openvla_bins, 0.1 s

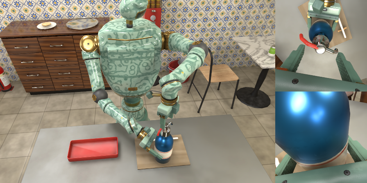R 137 303 1066, 81 57 -11, -49 56 -67, 91. L 133 134 929, 2 77 63, 56 -53 63, 68. Base. Camera 991, -1 -77 -64

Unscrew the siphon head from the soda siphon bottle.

128 128 128 128 128 128 188 128 128 128 128 161 155 158 128 128 128
